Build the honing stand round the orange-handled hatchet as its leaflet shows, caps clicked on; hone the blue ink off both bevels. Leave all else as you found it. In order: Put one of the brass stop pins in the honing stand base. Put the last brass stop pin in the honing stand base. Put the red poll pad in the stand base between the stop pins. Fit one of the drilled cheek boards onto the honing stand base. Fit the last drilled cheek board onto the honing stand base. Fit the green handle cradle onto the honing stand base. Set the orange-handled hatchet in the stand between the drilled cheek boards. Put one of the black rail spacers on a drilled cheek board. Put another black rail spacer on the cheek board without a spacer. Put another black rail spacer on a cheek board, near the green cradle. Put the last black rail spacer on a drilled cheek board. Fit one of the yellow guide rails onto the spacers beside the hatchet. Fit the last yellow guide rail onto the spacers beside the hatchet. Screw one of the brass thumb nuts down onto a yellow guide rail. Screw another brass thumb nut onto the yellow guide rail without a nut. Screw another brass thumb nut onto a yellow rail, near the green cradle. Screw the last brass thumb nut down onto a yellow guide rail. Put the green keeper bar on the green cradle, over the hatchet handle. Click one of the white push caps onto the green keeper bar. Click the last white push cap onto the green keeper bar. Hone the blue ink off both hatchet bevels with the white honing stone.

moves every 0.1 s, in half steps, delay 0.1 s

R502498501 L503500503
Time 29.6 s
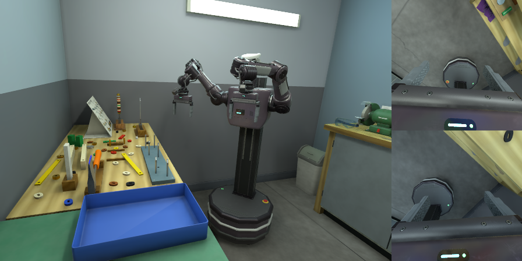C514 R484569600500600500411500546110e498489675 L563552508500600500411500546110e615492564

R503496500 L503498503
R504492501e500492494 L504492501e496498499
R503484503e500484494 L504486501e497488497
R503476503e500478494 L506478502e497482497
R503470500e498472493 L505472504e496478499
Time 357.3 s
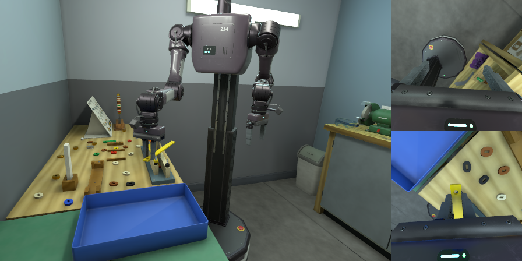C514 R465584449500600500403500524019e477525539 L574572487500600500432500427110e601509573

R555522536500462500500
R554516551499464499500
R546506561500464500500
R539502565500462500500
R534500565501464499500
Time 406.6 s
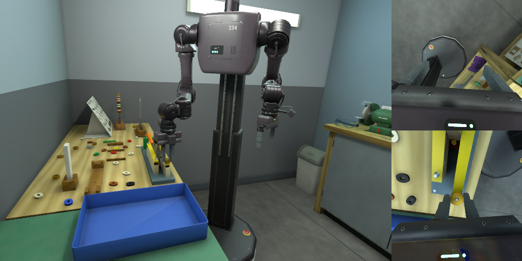C514 R478594473500600500590500543027e493530555 L583572477500600500433500426110e608509563

R499498501500458500500
R499498501500418500500
R500500503500400500500
R500500503500398500500
R501498501500398500500
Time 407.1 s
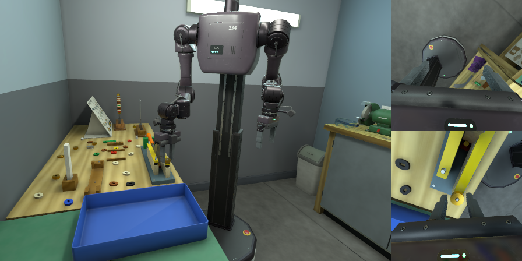C514 R477594473500600500551500586038e490530558 L583572477500600500432500426110e608509563

R501498501500400500500
R501500501500400500500
R501500501499400499462
R501498501499400499500
R501498501500406500500
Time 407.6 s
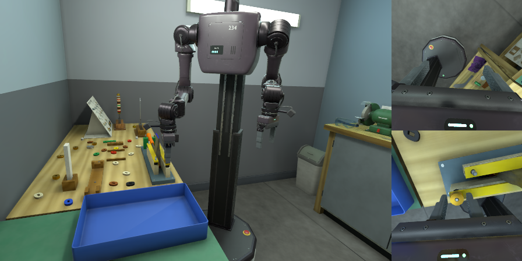C514 R477594472500600500450500586038e489530562 L583572477500600500433500426110e608509563

R500500503500442500500
hold
R499500501500498500500
hold
hold
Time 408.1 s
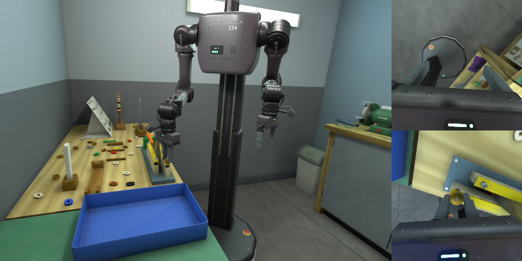C514 R477594473500600500429500570026e489530562 L583572477500600500433500426110e608509563

hold
R499500501500544500500
R499500501500586500500
R499500501500598500500
R499500501500600500500
R499500501500600500500
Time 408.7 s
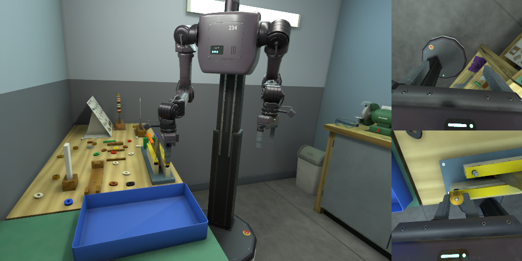C514 R478594473500600500490500600026e490530560 L583572477500600500433500426110e608509563

R499500501500600500500
R499500501500602500500
R501498501500598500500
R503498500500572500500e503498492
R501498499499546501500
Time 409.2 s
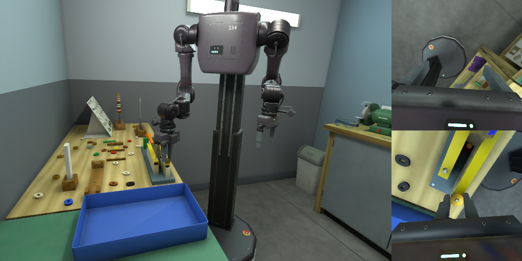C514 R477594473501600501569499572026e491530557 L583572477500600500432500426110e608509563

R501498501500500500500
hold
hold
hold
hold
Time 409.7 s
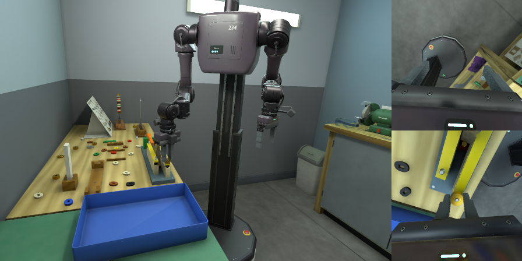C514 R477594473500600501569499572025e491530557 L583572477500600500433500426110e608509563

R500498503500502500500
R500498503500510500500
R500498503500520500500
R501498501500532500500
R501498501500538500500
R500498503500538500500
R500500503500536500513
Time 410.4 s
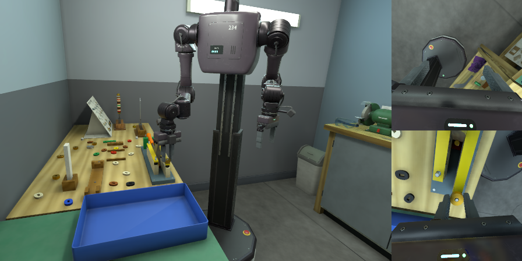C514 R477594473501600501583499555027e492530556 L583572477500600500433500426110e608509563

R500500503500530500500
R500500503500522500500
R500500503500512500500
R500494500
R497476500500502500500
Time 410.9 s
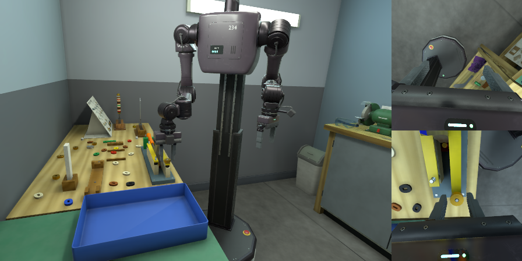C514 R477594473501600501592499538040e492530555 L583572477500600500433500426110e608509563

R490460501
R472458500500498500500
R448464498500496500503
R427464496500496500500
R411460494500496500500
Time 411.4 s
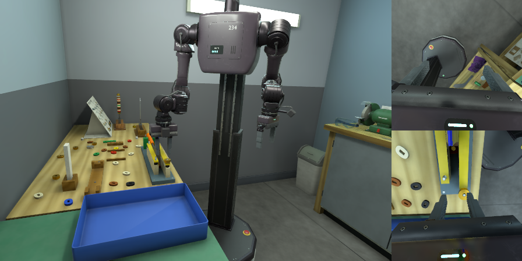C514 R467583472501600500592499539043e481529554 L583572477500600500432500426110e608509563

R405460494500494500500
R404460493500494500500
R405460494500496500500
R405458494499496501500
R408458494499494501500
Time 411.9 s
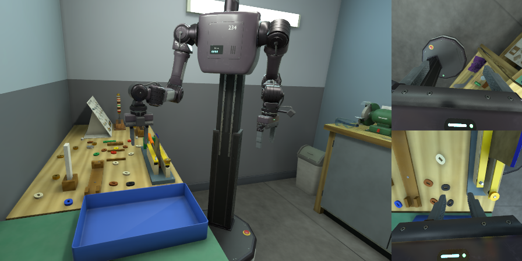C514 R443573470501600500590499543043e472528548 L583572477500600500433500426110e608509563

R407458496500494500500
R405458494500496500500
R407460493501496501500
R407460493500494503500
R407458493499494501500
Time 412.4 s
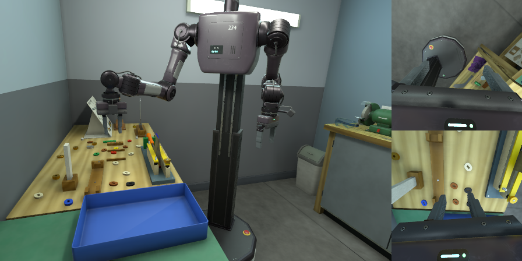C514 R416562468501600501588499548043e462523537 L583572477500600500433500426110e608509564

R405456494499496501500
R407458496500496500500
R407458496500494500500
R407458493499494501500
R407458493500496503500
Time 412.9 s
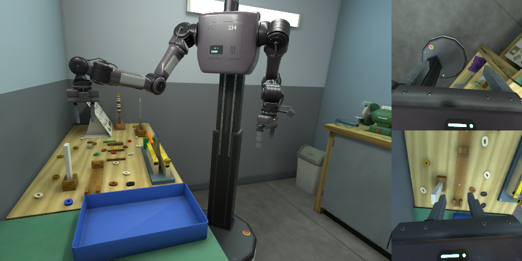C514 R389551466501600500585499552043e449512525 L582572477500600500433500426110e608509564

R408456494500496503500
R411456494499496501500
R414460494499496501500
R431466495500496503500
R452474496
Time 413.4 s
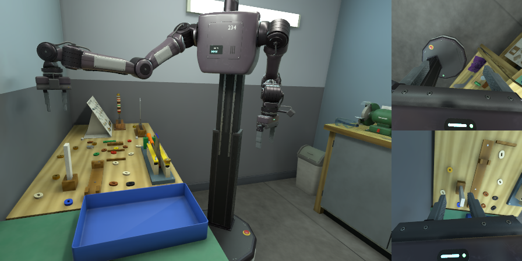C514 R363540463501600500583499556043e436490514 L582572477500600500432500426110e608509564

R477486500499498501500
hold
hold
hold
hold
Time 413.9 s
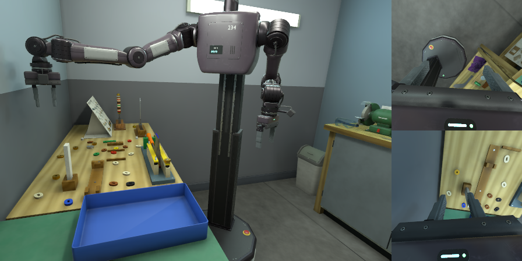C514 R359539463500600500582500557043e434486513 L583572477500600500433500426110e608509564

hold
hold
R506496503
hold
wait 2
R504500501 L503502500
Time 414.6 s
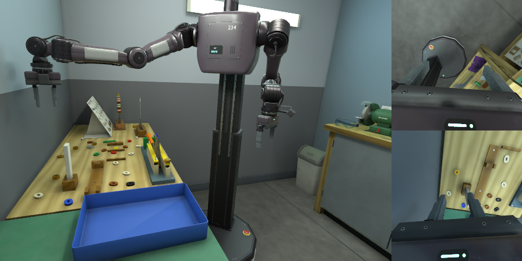C514 R359539463500600500582500557043e434486513 L582572477500600500432500426110e608509564

R504506501e497504497 L503508500e501512496
R504516501e497514497 L503518503e503522497
R503524503e497524497 L503526503e503532497
R503530503e499532499 L503534500e501540496
R504540501e499536499 L503542500e501544496
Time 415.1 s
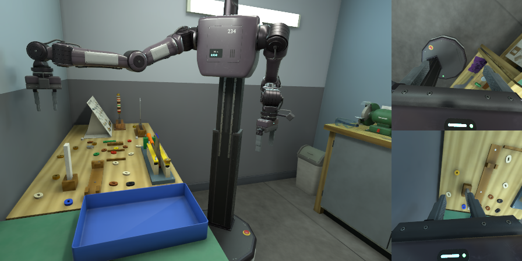C514 R359546463500600500582500557043e434492513 L583580477500600500432500426110e608515564

R504548501e500536497 L501550501e499544496
R504546501e500534497 L501548501e499544496
R504538501e499534499 L504542501e501544496
R504534501e499536499 L504538501e501542496
R503536503e499534499 L501540501e501542496
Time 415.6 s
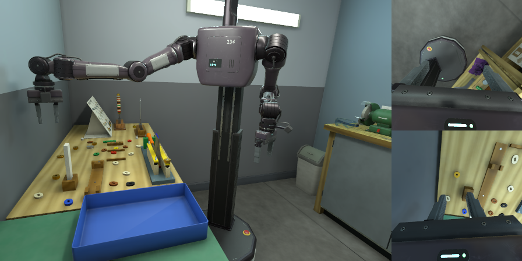C514 R359557463500600500582500557043e434503513 L583591477500600500432500426110e608526564

R504536504e499534499 L501538501e501542496
R503536503e499534499 L503538500e501542496
R504536501e499534499 L503538500e500542497
R504534501e499534499 L501538501e500542497
R504532501e499534499 L501536501e503542497
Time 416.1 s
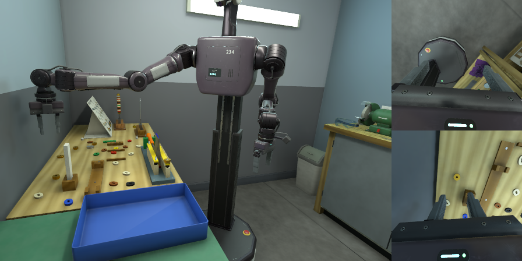C514 R359569463500600500582500557043e434514513 L582603477500600500433500426110e608537564

R504536501e499534499 L504538501e503542497
R504536501e499534499 L504538501e500542497
R504536501e499534499 L501538501e500542497
R503536503e499534499 L501538501e501542496
R503534503e499534499 L503538500e503542497
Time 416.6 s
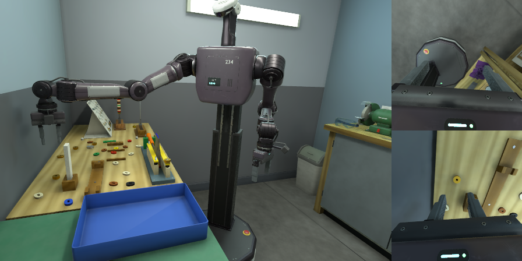C514 R359579463500600500582500557043e434525513 L582613477500600500433500426110e608548564

R503534503e499534499 L503538500e501542496
R504536501e499534499 L501538501e501542496
R504536501e499534499 L501538501e503542497
R504536501e499534499 L501538501e501542499
R503536503e499534499 L503538500e500542497
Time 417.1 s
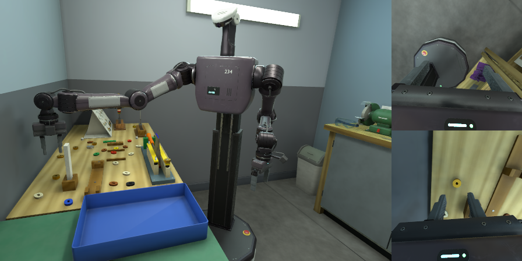C514 R360591463500600500582500557043e434536513 L582624477500600500432500426110e608558564

R503536503e499534499 L504538501e500542497
R503536500e499536499 L501540501e501542499
R503534500e499536499 L501536501e503542497
R503526503e499536499 L503528500e504542496
R503516503e499526499 L501520501e503534497
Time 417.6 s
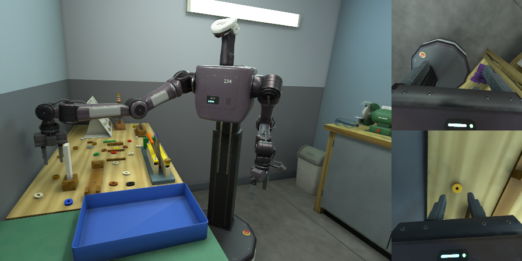C514 R359600463500600500582500557043e434547513 L583633477500600500433500426110e608569564

R504508501e499512499 L501510501e503518497
hold
hold
hold
hold
R506524500
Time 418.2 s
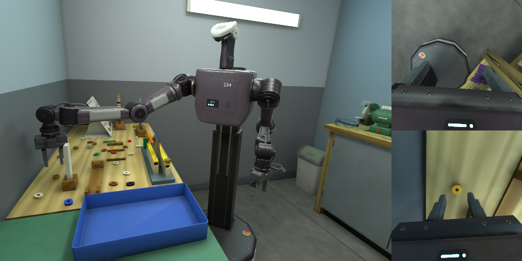C514 R360601463500600500582500557043e434549513 L583634477500600500432500426110e608571564

R508550500501500501500
R508552500
R503538500
R501530501
R503526503
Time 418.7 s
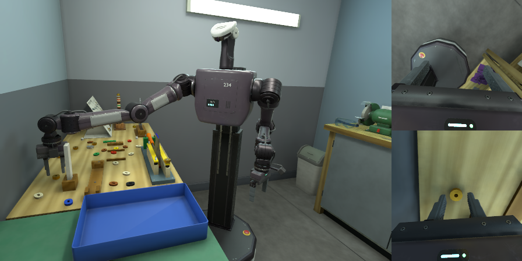C514 R360613463500600500582500557043e434549512 L582634477500600500433500426110e608571564

R506516503
hold
hold
R503498503500502500460
R503498503500502500460
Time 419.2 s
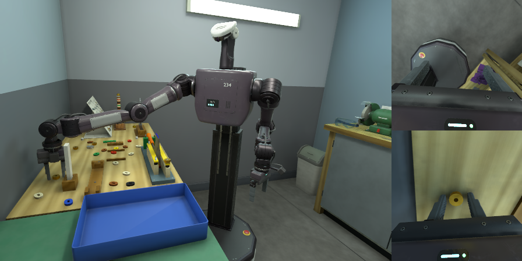C514 R360616463500600500582500557043e434548512 L582634477500600500433500426110e608571564

R501496501500500500460
hold
hold
R504498501500500500471
hold
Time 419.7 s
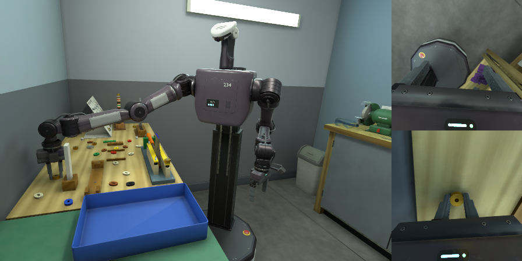C514 R360616463500600501583500556025e434547512 L582634477500600500433500426110e608571564

hold
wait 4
R504478501
R504458501
R504452501
R504462504
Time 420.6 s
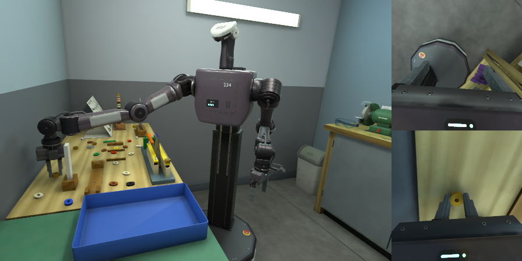C514 R360609462500600500583500556025e435549512 L582634477500600500432500426110e608571564

R504478504
hold
hold
R501496501
R501490501 L504494501
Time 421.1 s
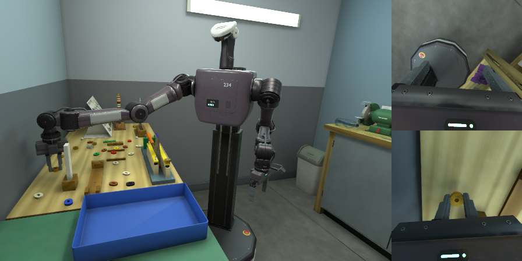C514 R360607463500600501583499556025e434549513 L582634477500600500432500426110e608571564

R504480501e500484500 L504484501e500486497
R504468501e500470500 L501474501e501472496
R504460501e499458499 L501464501e501464496
R503452503e499456499 L501454501e501462496
R503446503e499456499 L503448500e503462497
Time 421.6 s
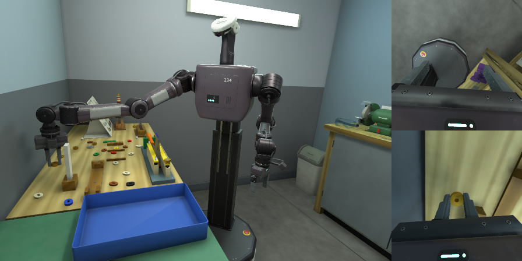C514 R360598463500600501583500556025e434542513 L582626477500600500433500426110e608564564

R504452501e500456497 L503456500e503462497
R504458501e500456497 L501462501e501462496
R504458501e500454497 L501460501e501462496
R503456503e500456497 L501460501e500462497
R504454501e499456499 L503458503e500462497
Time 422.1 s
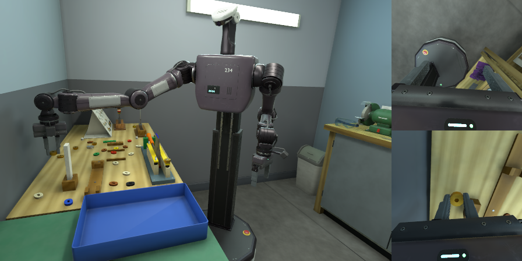C514 R360586463500600501583500556025e434530513 L582614477500600500432500426110e608552564

R504458501e499456499 L504460501e501462496
R503458503e500454497 L503460500e501462496
R503458503e500454497 L501460501e501462496
R503456500e500456497 L501460501e501462496
R504458501e500456497 L503462500e500464497
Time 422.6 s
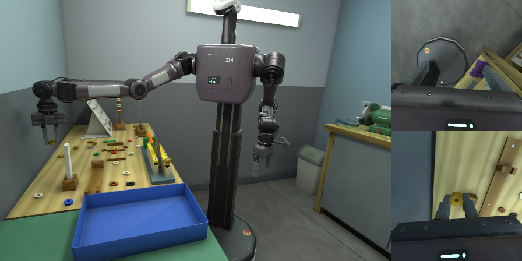C514 R360574463500600501583500556025e434519513 L582601477500600500432500426110e609541564

R503458503e500456497 L503462500e500464497
R504458501e500456497 L501462501e501464496
R504456501e499456499 L503460503e501462496
R504456501e499456499 L504460501e500462497
R503460503e500456497 L503462500e500464497
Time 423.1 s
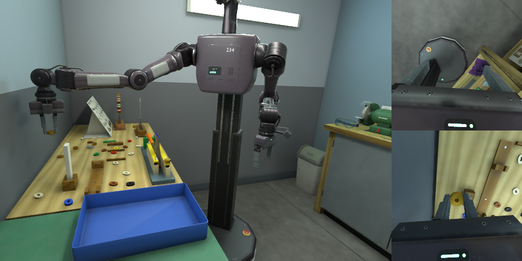C514 R360564463500600501583499556025e434508513 L583592477500600500433500426110e608530564

R503468503e500458497 L501470501e500466494
R504478501e500464497 L501480501e499472496
R504488501e500480497 L503490500e499488496
Re499492499
hold
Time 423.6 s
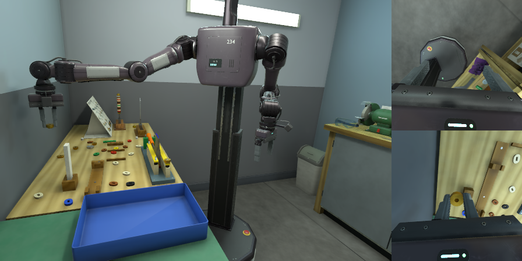C514 R360559463500600501583499556025e435502513 L583587477500600500433500426110e608524564

hold
R532504508499492501500
R562512512499482501500
R587522516501476501500
R599522516501472499500
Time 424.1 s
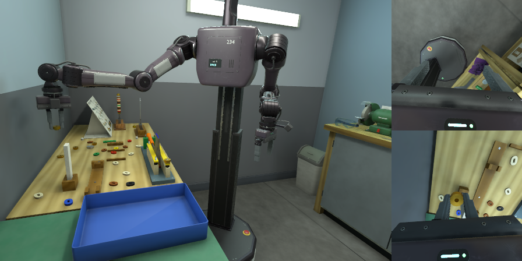C514 R371562464499600500576501565025e442517519 L582587477500600500433500426110e608524564

R603526517501470499500
R603526517501470499500
R603528517501470499500 L501500501
R602528516501470499500
R602528516501470499500
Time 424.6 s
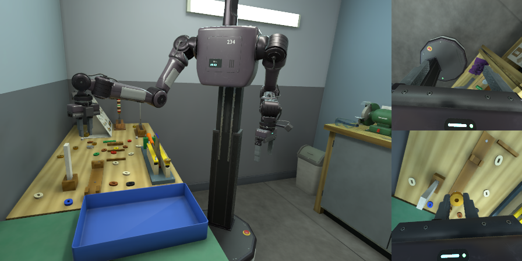C514 R398570469499600500554500584025e458535533 L583587477500600500433500426110e608524564

R602526516500470500500
R603526517500470500500
R600526517501470499500
R600526517501470499500
R599528516500470500500
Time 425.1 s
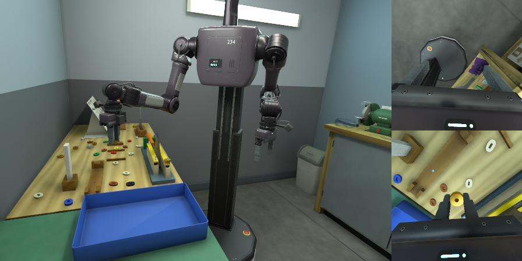C514 R429578474499600501525500597025e472542547 L583587477500600500433500426110e608524564

R599528516499470499500
R599526516500470500500
R599526516500470500500
R593524516500472500500
R576520513501478499500
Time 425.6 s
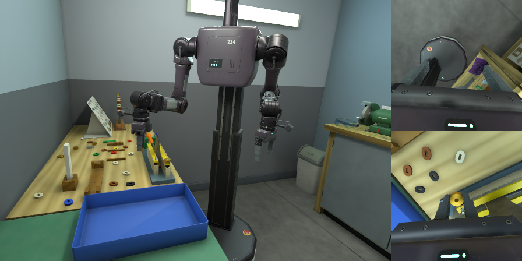C514 R453585477498600500500500600025e482544561 L583587477500600500433500426110e608524563

R554514509501484499500
R528508506
R508500503499498499500
hold
hold
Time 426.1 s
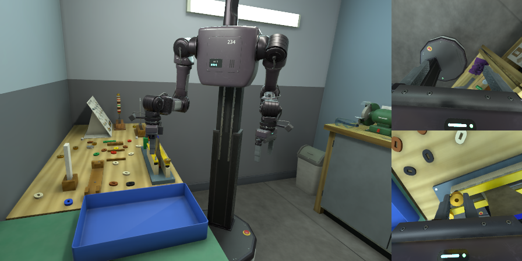C514 R460587478499600500492500600025e484544564 L583587477500600500432500426110e608524563

hold
hold
R497500500
hold
R499498501
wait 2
